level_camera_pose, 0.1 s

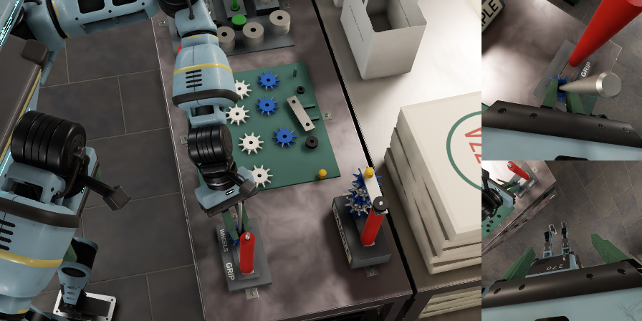R -232 931 461, 0 100 0, -21 0 -98, 110. L 3 1290 614, 27 84 -46, -87 0 -50, 17. Base. Camera 1334, 0 86 52, 100 0 0
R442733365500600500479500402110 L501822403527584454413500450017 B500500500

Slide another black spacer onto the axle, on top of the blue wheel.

L501822403527584454413500450057
